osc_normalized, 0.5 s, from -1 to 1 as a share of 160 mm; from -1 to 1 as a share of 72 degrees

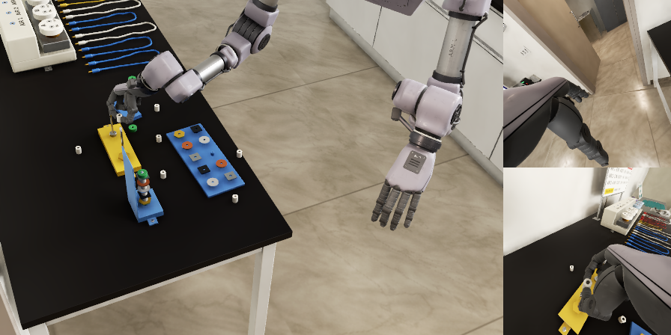R 505 -474 156, 43 -2 -90, -25 -96 -9, 4, tips 15 32 108, 22 56 109, 5 45 64, -12 42 58, -27 39 53. L 494 296 316, 0 0 -100, -100 0 0, 96, tips 15 12 123, 26 -105 124, 5 -106 125, -16 -106 122, -40 -102 103. Base. Camera 1436 496 1285, -62 -36 -70, -55 83 5

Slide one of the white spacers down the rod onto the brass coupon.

[0.032, 0.031, -0.050, 0.000, 0.000, 0.000, 1.00, 0.000, 0.000, 0.000, 0.000, 0.000, 0.000, 0.000, 0.000, 0.000, 0.000, 0.000, 0.000, 0.000, 0.000, 0.000, 0.000, 0.000, 0.000, 0.000, 0.000, 0.000, -1.00, 0.000, 0.000, 0.000, 0.000, 0.000, 0.000, 0.000, 0.000, 0.000, 0.000, 0.000, 0.000, 0.000, 0.000, 0.000, 0.000, 0.000, 0.000]
